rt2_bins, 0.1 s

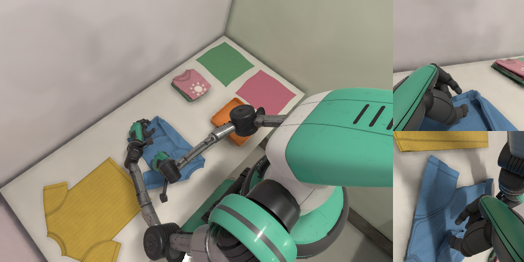R 383 121 43, -7 -58 -81, 87 37 -34, 12, tips 15 28 124, 15 66 125, 7 44 74, -10 40 66, -21 39 59. L 583 58 41, 5 -77 -64, -95 16 -26, 11, tips 15 -28 124, 15 -65 126, 7 -43 74, -10 -40 66, -21 -39 60. Base. Camera 140 344 992, 26 -39 -88, -71 -69 10

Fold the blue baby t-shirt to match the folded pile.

0 128 131 133 135 127 128 224 128 128 128 128 128 128 128 128 128 128 128 128 128 128 128 128 133 132 128 128 128 227 128 128 128 128 128 128 128 128 128 128 128 128 128 128 128 128 128 128
